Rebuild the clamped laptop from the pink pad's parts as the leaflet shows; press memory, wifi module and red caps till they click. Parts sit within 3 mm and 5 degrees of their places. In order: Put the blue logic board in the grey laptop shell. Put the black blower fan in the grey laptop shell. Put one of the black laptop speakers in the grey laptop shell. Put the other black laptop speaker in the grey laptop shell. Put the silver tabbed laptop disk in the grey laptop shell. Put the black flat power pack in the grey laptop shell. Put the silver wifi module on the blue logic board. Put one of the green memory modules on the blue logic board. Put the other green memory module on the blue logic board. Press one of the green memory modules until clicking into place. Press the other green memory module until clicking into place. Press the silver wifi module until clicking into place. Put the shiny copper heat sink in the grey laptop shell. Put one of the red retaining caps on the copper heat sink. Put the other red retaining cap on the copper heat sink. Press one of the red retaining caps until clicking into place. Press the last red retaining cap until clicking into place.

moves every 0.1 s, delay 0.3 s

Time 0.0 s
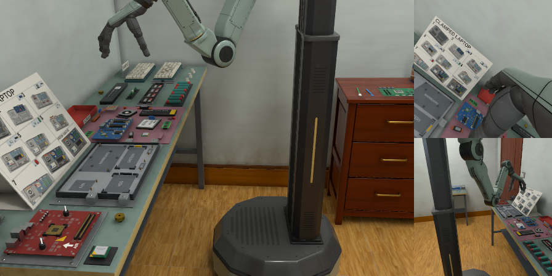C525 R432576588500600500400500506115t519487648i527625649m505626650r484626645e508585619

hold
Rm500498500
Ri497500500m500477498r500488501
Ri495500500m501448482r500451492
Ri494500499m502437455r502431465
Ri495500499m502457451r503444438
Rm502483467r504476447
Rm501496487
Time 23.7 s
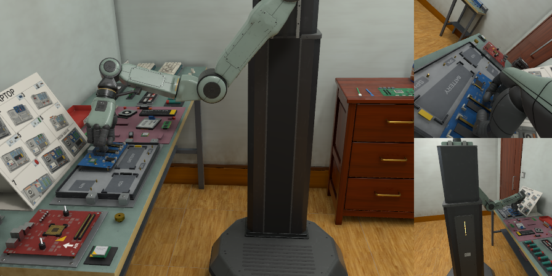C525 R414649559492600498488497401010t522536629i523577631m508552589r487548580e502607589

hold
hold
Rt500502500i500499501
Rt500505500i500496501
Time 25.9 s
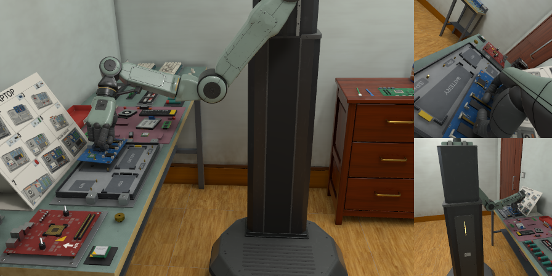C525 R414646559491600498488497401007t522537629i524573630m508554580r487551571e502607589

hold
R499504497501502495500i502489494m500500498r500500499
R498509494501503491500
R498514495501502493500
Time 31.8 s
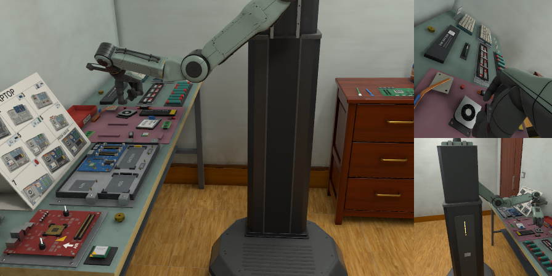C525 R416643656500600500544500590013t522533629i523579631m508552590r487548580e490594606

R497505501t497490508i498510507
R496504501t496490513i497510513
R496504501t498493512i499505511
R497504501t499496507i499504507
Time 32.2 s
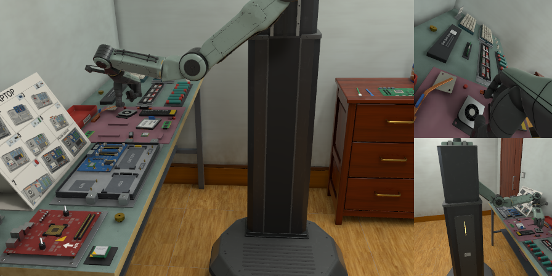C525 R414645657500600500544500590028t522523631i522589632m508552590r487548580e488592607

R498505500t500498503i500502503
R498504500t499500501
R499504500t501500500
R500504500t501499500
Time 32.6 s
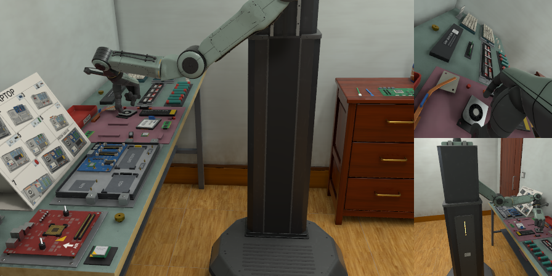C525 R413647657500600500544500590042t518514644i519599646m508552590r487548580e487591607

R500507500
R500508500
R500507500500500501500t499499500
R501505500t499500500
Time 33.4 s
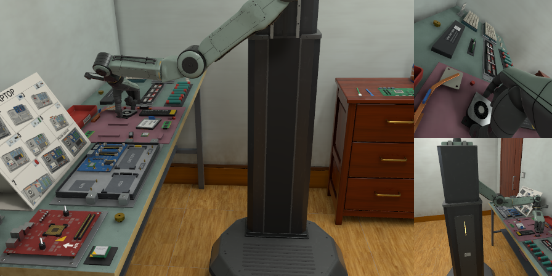C525 R412652657499600500544500590043t518513645i519599646m508552590r487548580e487590607

hold
Rt502502497i500497496
R501503501t504505491i501495492
R501503501t504505491i501496492
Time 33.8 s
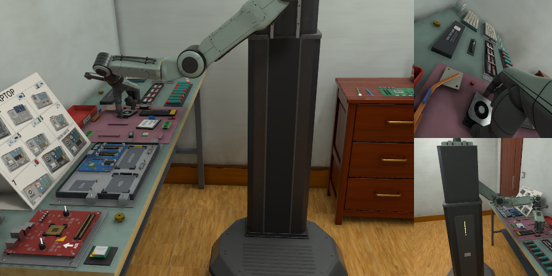C525 R412652657499600500544500590043t516513645i519599646m508552590r487548580e487590607

R500502501t501504496i500499501
Rt499505503i500493503m500500498r500500498
Rt498509503i501486501m500499496r500500496
Rt500512501i502484498
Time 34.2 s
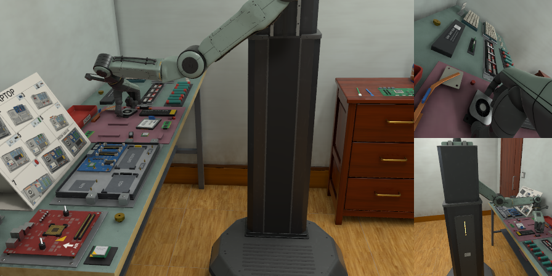C525 R413653658500600500544500590041t521516637i520599639m508552590r487548580e487591607

R500498500t501513499i502486498m500500496r500500496
R500495499t502514497i502487497m500500496r500500497
R500490499t501514497m500500496r500500497
R501486500i501489498m500500496r500501497
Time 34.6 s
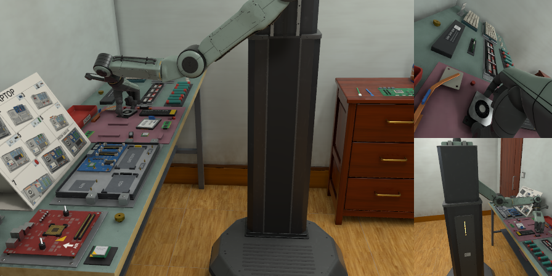C525 R412653658499600500544500590039t519516641i520596642m508551586r487548576e487590607

R501484500
R500486500t501515497m500500496r500501497
R500492500
Rm500501498r500501497
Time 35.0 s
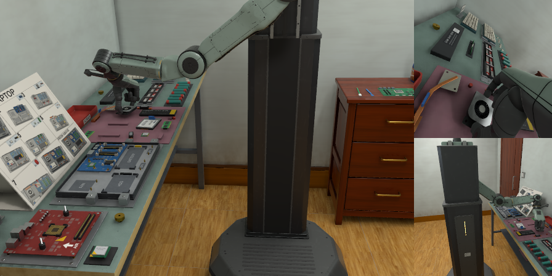C525 R412649658499600500543500590039t519515641i520595641m508551581r487549572e487591607

hold
Rm500502499r500502499
R500498496500498500500
R500493484500494500500
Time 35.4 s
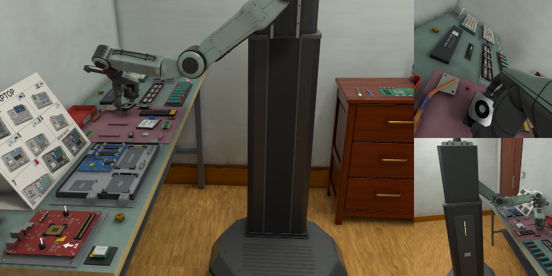C525 R412646658499600500543500590039t519515641i520595641m508552577r487550568e487591607

R500489470500490500500
R499490458500485500500
R499493450500482500500
R499495444500480500500
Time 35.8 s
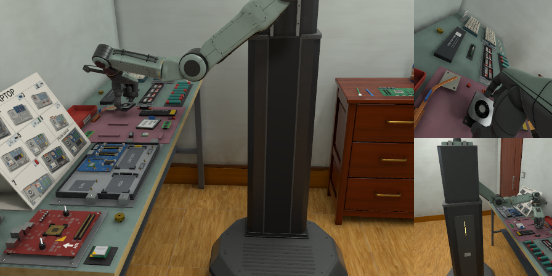C525 R412644653499600500538500593040t519515641i520595641m508554576r487552568e488593605

R498495440499478500500
R498497439499478500500
R498498439499478500500
R498498439499478500500
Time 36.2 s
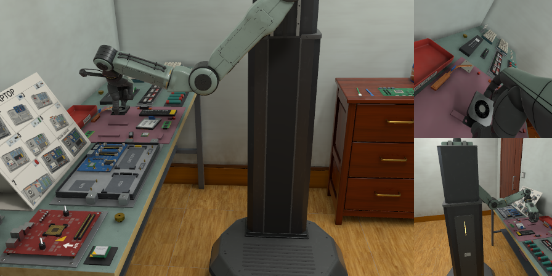C525 R411640630499600500510500599040t519515641i520595641m508554576r487552568e495602595

R498498439499478500500
R498499440499478500500
R499500440499478500500
R498500439499478500500
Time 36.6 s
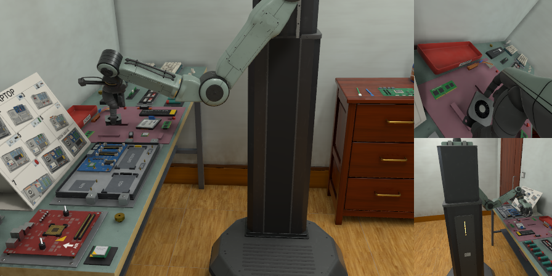C525 R410639603499600499476501597040t519515641i520595641m508554576r487552568e503608584

R498501439499478500500
R498501439499478500500
R498502439498478500500
R498502439498478500500
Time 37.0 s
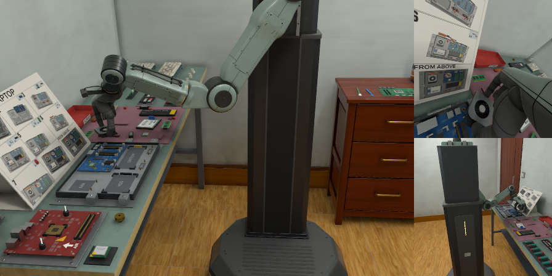C525 R409639580500600499449501586040t519515641i520595641m508554576r487552568e507610575

R498502439499478500500
R498503439499478500500
R498504440498478500500
R498505443498479500500
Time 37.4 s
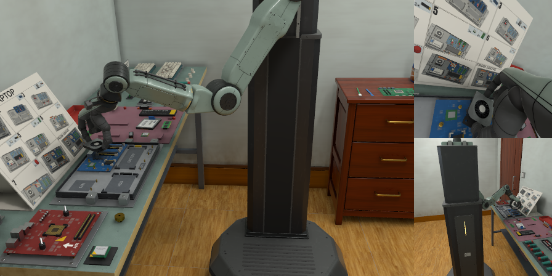C525 R407640549501600498421502561040t519515641i520595641m508554576r487552568e509610567

R498506448499481500500
R498507455499484500500
R499509465499487500500
R499511478498492500500
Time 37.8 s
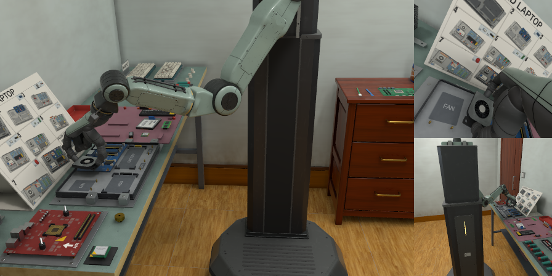C525 R406642523502600498405503532040t519515641i520595641m508554576r487552568e509607559

R499511490499496500500
R499506497
hold
hold
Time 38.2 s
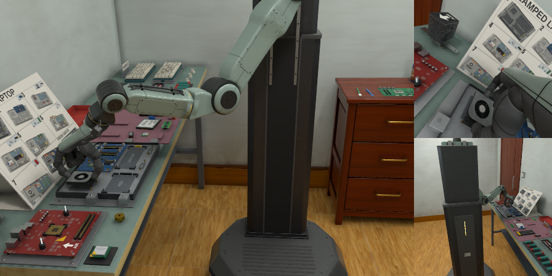C525 R406647510503600498401504516040t519515641i520595641m508554576r487552568e507604554

R500501501499500500500
hold
R500503501
R500504501
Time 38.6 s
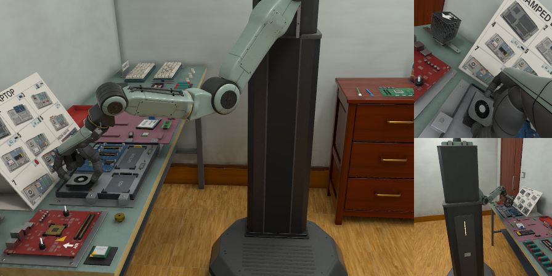C525 R406647509503600498401503515040t519515641i520595641m508554576r487552568e507604554

R500505501
R500505500
R500505500
R500504500
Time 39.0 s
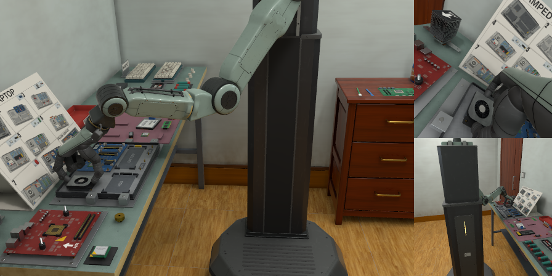C525 R406649510503600497401504515040t519515641i520595641m508554576r487552568e507604555

hold
hold
Rt501507499i501494499
Rt500501500i500500501
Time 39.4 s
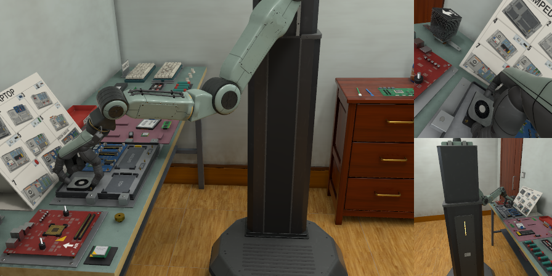C525 R405650510503600497401503515040t519515641i520595641m508554576r487552568e508605555

R500501500t500499501i500501501
R500500500t500500502i500501503
R500493501t500501502i500502503
R501486504
R503483514500499500500t500499501i500501501m500499502r500499502
R505484527500498500500i500501501m500499507r500498506
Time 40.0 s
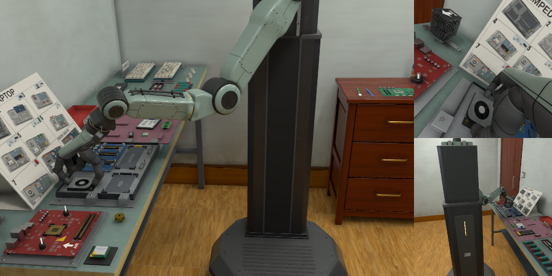C525 R405650510503600497401503515042t519514642i520595642m508554576r487552568e508605555

R507487540500497500500t501499501m500500507r500497508
R509491548500496500500t501500500i500501500m500500507r500498508
R511494554501496500500m500500506
R511495556501496500500m500500505r500500503
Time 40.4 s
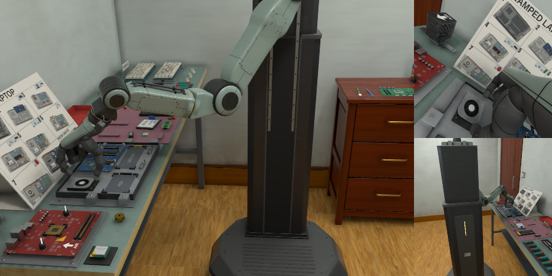C525 R407644516502600497401503514042t518514644i520597645m508553579r487551570e509607558

R511497557501496500500
R511499557501496500500r500500501
R512500558500496500500
R512501558500496500500
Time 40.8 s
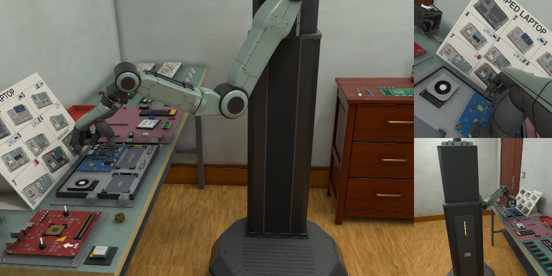C525 R411640539502600498400502507043t520514644i520598645m508553588r487548578e516614570

R511502557501495500500m500500501
R511502557501495500500
R511504556501496500500
R510506554501496500500
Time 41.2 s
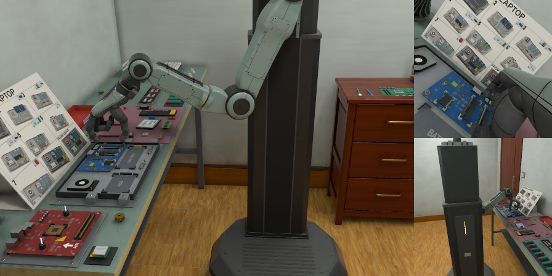C525 R416640561501600498400501502043t520514644i520598645m508553589r487548579e523620582

R509507548500497501500
R508508541500498501500
R506510531501498500500
R504511521501498500500
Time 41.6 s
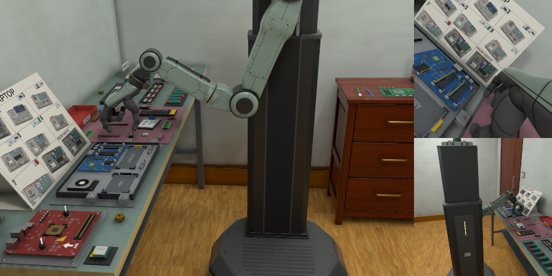C525 R422642586501600499400501495043t520514644i520598645m508553590r487548579e529622590

R502508510
R501503503
hold
hold
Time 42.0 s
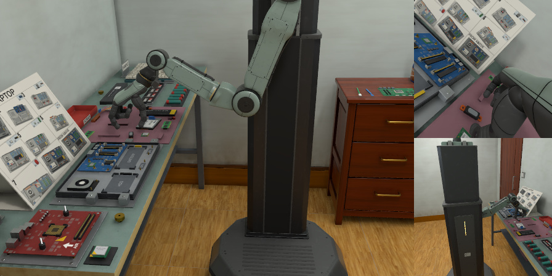C525 R425645602500600499400500491043t520514644i520598645m508553590r487548579e532623595

R500502498t500501498i500498497
R500504497t501506490i501495491
R501505496t502509485i502493486
R501504496t502510489i502492490
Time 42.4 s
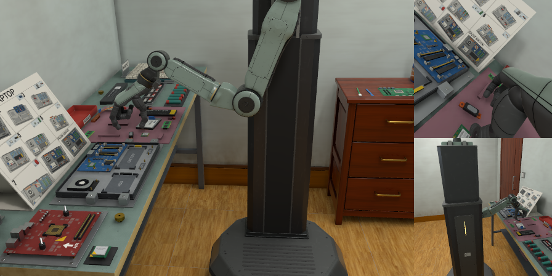C525 R425647604500600499400499490042t520514644i520598645m508553590r487548579e533623595

R500504496t501509494i501491495
R500504496500500499500t501509498i501490499
R501505497i501495500
R500504497501500500500i501495500
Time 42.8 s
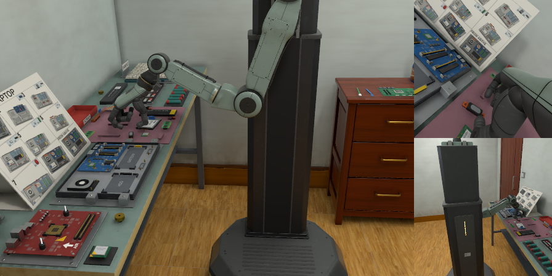C525 R425649602500600499400500490026t522525630i522588631m508553590r487548579e534623594

R500504497t500500501i500496500
R501505498t500500501
R501505500t500502500i500498500
R500505500t500500499
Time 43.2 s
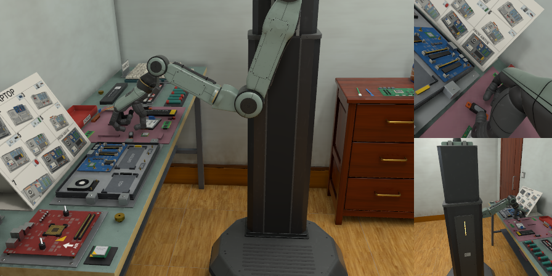C525 R425651600500600500400500490015t522532628i523579630m508553590r487548579e534623594

R500506500t500502499i500497499m500500499r500500499
R500506500t500501500i500499500m499500500r500500501
R500505500
R500505500t500502500i500501500r500500501
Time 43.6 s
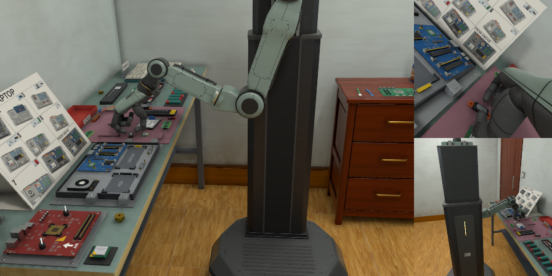C525 R426653600500600500400500490013t522533628i523577630m508553590r487548579e535624593

Ri500501500
Rt500501500
hold
hold
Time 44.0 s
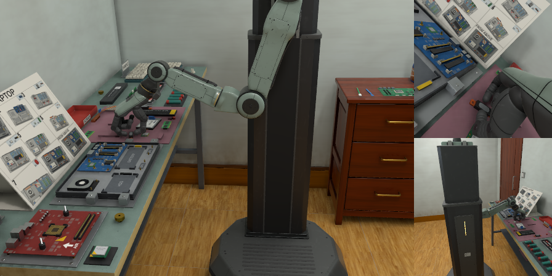C525 R426656600500600500400500490010t522535629i524576630m507553590r487548580e536624593

Rt500503500i500497500
Rt500505500i500495500
Rt500504500
Ri501495500
Rt500501500i501495500
Rt500498499i500499499
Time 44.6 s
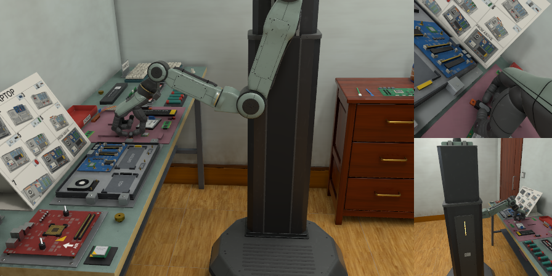C525 R426656600500600500400500490005t522539629i524573631m507553590r487548580e536624593

Rt500500498i500499498m501500498r500500498
Rt500503498i500498498m501500496r500500496
R500499500
R500496500t500504499i500497499m500500496r500500496
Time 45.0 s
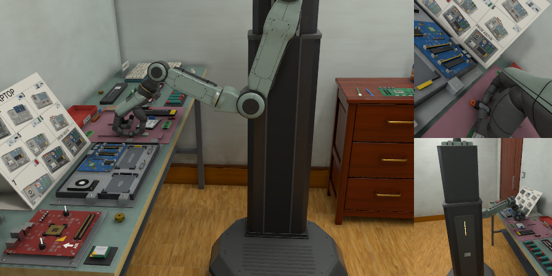C525 R426655600500600500400500490004t522539629i524570631m507553590r487548580e536624593

R500492500m500500496r500500497
R500489500t501503499i501496499m500500496r500500497
R500486500m500500496r500500497
R500484500t501504499m500500496r500501497
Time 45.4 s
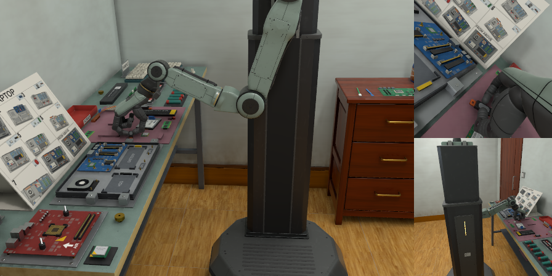C525 R426654600500600500400500490003t522540628i524570630m508553584r487549575e536624593

R500487500m500500496r500501497
R500493500i500496499m500500497r500501497
hold
Rm500501498r500501498
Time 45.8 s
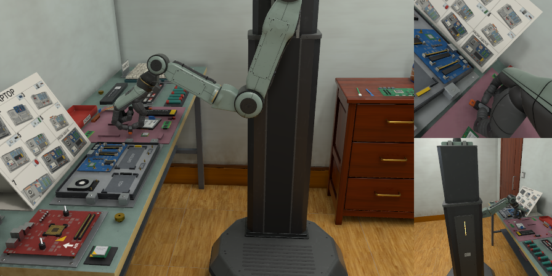C525 R426648600500600500400500490002t523540628i525570630m508553579r487549571e534623593

hold
R504497494500501499500t500505498i501496498r499502499
R510490484499503499500
R517488471498505498500
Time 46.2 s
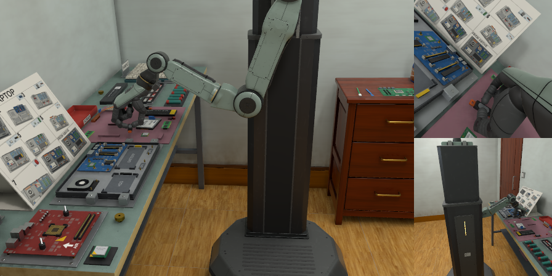C525 R426647600500600500400500490003t523540628i524570631m508553576r487550568e533623594

R524491461498506498500
R529496453498507497500
R531499450498508497500
R529503453497507497500
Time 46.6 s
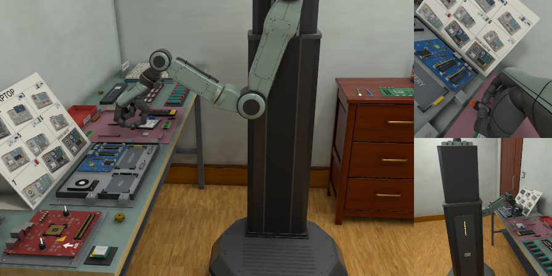C525 R431644591502600498400502496003t522540628i525570631m508554575r486552567e535624591

R525507460497506497500
R519511471498505498500
R511513482498503499500
R505512491
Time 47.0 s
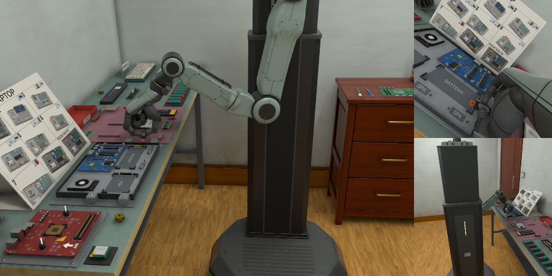C525 R444644570505600495400506507003t522540628i525570631m508554575r486552567e545626586

R502506497
hold
R500500500
hold
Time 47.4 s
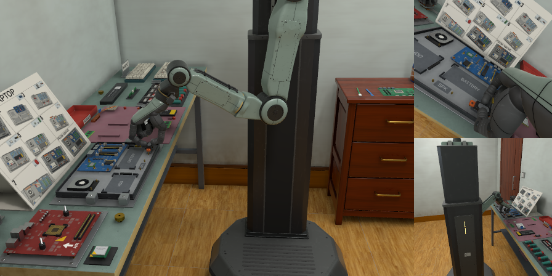C525 R448649562506600493401507511003t522540628i525570631m508554575r486552567e550627585

R500500500499502500500
R500501500498504502500
R500502500498504502500
R500503500499502501500
R500504500t502504499
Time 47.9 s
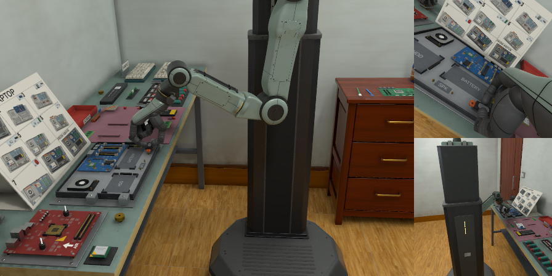C525 R448649562506599492401507512003t522540628i525570631m508554575r486552567e551627585

R500505500
R500505500
R500504500t501505498i501495498
hold
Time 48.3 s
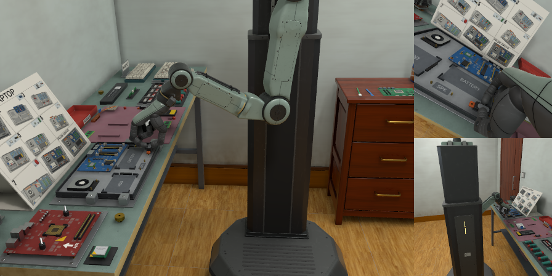C525 R448650562504599490401505515003t522540628i525570631m508554575r486552567e553627586

R500501500
hold
hold
Rt500502499i500497499
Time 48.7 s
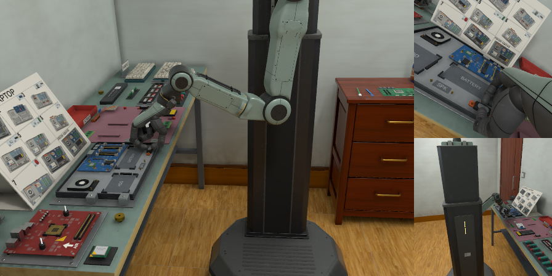C525 R448652562504599490401505515003t523540629i525569631m508554575r486552567e553627586

R500500500t500499500i500499500
Ri500501500
R500498500t500499500
R500491500t500499500i500502500
R499483503t500497500i500505500m500499505r500498504
R497481515501500500500t500494500i499508500m500499507r500499506
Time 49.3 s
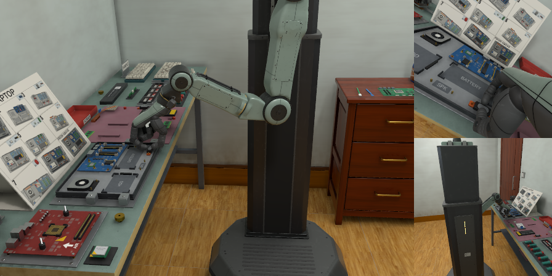C525 R448652562504599490401506515004t523539629i525569631m508554575r486552567e553627586

R494482529t499496500m500500507r500499506
R492486542501500500500t499499500m500500507r501499506
R491489551m500500506r501499505
R490491556502500501500m500499505r500498505
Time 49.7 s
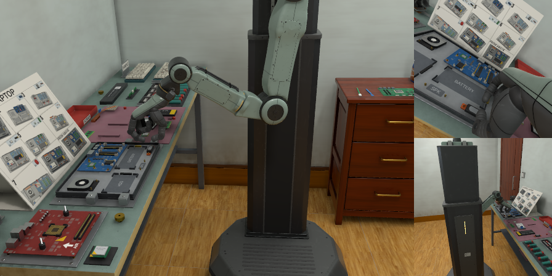C525 R447645567504599490401505515011t523534629i524576631m508553581r486551572e551627586

R489493559r500499503
R489496559502501500500
R489497560502501501500
R489498560503500501500
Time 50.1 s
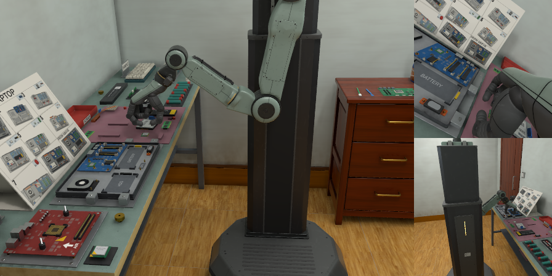C525 R444641587503600492401504515012t522534629i524578631m508553588r487549578e547627589

R489498559
R489498559502500501500
R489500559503501501500
R489501559
